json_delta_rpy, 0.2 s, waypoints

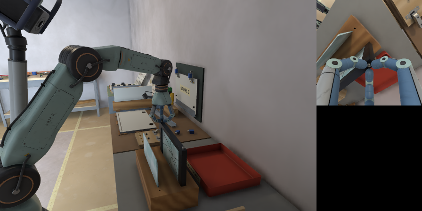R 481 245 1033, 0 1 -100, 96 27 0, 12, tips 0 -14 132, 12 7 132, -12 8 132. Base. Camera 239 -539 1374, 26 92 -30, 96 -28 -2

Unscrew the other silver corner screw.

{"arm": {"position": {"x": -0.1, "y": 0.0, "z": 0.0}, "rotation": {"roll": 0.0, "pitch": 0.3, "yaw": -27.5}, "thumb": {"thumb_x": 0.0, "thumb_y": -0.3, "thumb_z": 0.1}, "index": {"index_x": -0.4, "index_y": 0.0, "index_z": 0.0}, "middle": {"middle_x": 0.1, "middle_y": 0.0, "middle_z": 0.1}}}
